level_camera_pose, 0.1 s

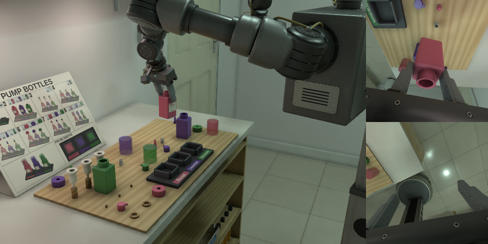R 308 296 1595, 0 100 0, 63 0 77, 110. L -55 405 1312, 24 92 29, -76 -1 65, 48. Base. Camera 595, 0 36 93, 100 0 0
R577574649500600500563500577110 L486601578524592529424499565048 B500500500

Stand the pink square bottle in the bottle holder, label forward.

R577574649500600500564500577110 L487604560523592530420500560036
